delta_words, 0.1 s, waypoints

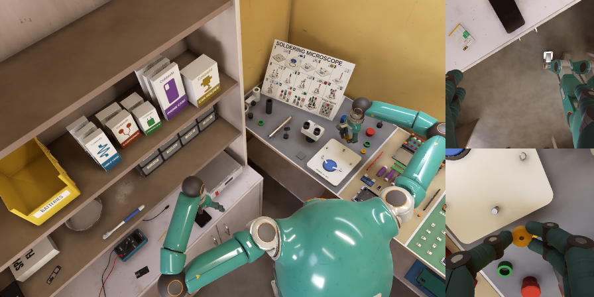R 476 1280 857, -1 100 0, -33 -1 95, 14, tips 0 -16 145, 12 15 146, -12 16 147. L -178 1146 451, 0 100 0, 98 0 19, 126, tips 0 75 145, 12 -74 147, -12 -74 147. Base. Camera 1350, -8 84 54, 100 9 0

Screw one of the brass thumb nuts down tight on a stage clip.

R left 33 up 23 near 47 ccw 13 close 14t500515493i500489496m500487495 L near 1 tipaway 0 B500500500
